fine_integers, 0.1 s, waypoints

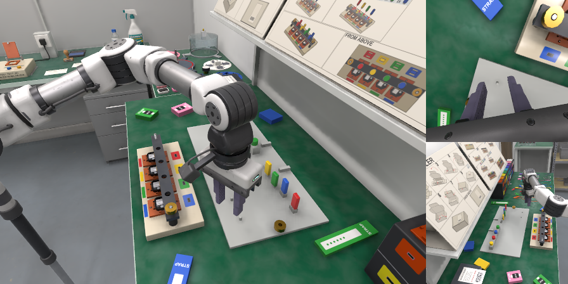R 731 -240 92, 1 0 -100, -51 86 0, 36. Base. Camera 601 -566 506, 23 77 -59, 95 -30 -2
73060,-23971,9212,-8302,30204,-33,3593,0,0,0

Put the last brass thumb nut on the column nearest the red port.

78474,-26047,7552,-17711,25769,-247,3593,-70,7,-1
